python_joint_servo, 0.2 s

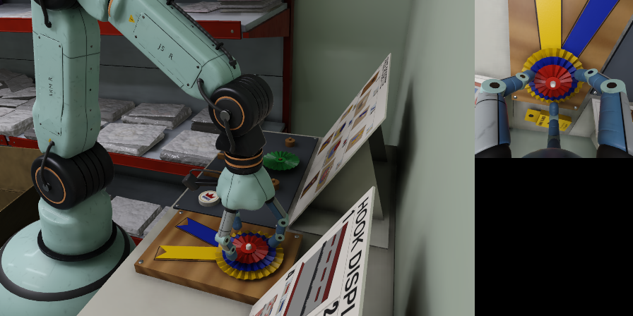R joints 26 -3 120 6 54 -82, 315 -150 53, 0 0 -100, 61 79 0, 73, tips 0 -43 147, 39 23 147, -39 23 147. Torso joints 153. Camera 319 -653 498, -2 87 -49, 100 0 -5
arm.servo_j([0.452, -0.061, 2.090, 0.103, 0.937, -1.423])
arm.gripper.move(0.073)
arm.move_thumb(0.000, -0.043, 0.147)
arm.move_index(0.039, 0.023, 0.147)
arm.move_middle(-0.039, 0.023, 0.147)
torso.move(0.153)

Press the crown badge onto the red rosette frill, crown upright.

arm.servo_j([0.400, -0.131, 2.124, 0.090, 0.968, -1.519])
arm.gripper.move(0.065)
arm.move_thumb(0.000, -0.040, 0.146)
arm.move_index(0.035, 0.020, 0.146)
arm.move_middle(-0.034, 0.020, 0.146)
